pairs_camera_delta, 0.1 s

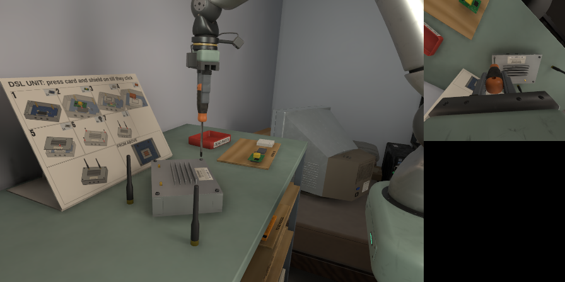R -23 -116 758, -5 96 28, 28 28 -92, 31. Base. Camera 322, 4 -96 -28

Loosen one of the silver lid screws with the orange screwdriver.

position x=+0 y=+5 z=+1 rotation rx=+0.0 ry=-0.1 rz=+0.0 grip=-9
